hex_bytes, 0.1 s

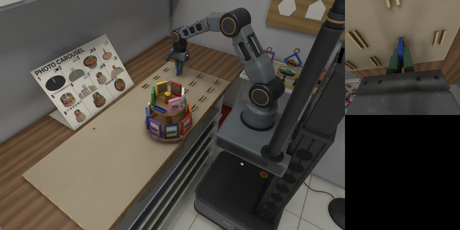R 33 703 1141, -1 100 0, -83 -1 56, 9. Base. Camera 770, -1 69 72, 100 1 0

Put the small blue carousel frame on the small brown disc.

85A7DC7518077F784FFFD800800800
